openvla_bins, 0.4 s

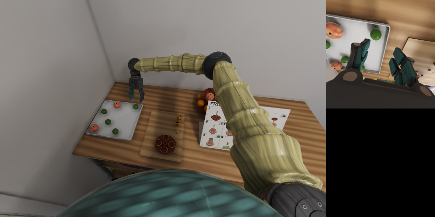R -185 -75 972, -7 82 57, 95 22 -20, 60. Base. Head -13 50. Camera 817, 0 -65 -76

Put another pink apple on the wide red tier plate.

45 131 149 127 116 115 137 128 128 128 128 128
